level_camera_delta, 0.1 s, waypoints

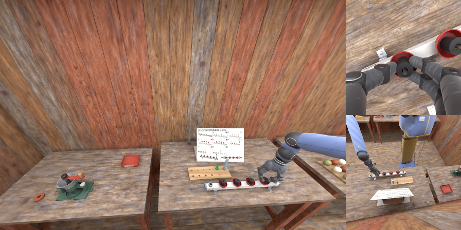R 646 789 480, -5 100 1, -91 -5 42, 19, tips 0 -22 176, 15 20 178, -15 20 178. Base. Camera 886, 0 49 87, 100 1 0

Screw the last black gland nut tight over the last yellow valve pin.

R498500499500567500486t500514495i500491496m500488496 B500500500
